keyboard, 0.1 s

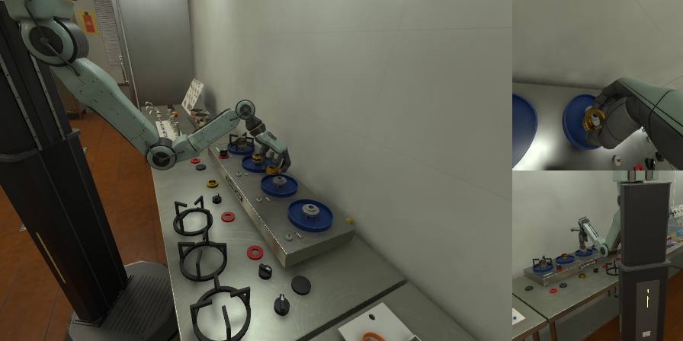R 91 444 835, -1 100 0, 97 1 -23, 44, tips 20 23 148, 31 87 150, 8 87 150, -13 51 67. Base. Camera 603, 2 48 88, 100 -4 0

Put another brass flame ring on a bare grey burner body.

> d8 f2 s4 q1 x15
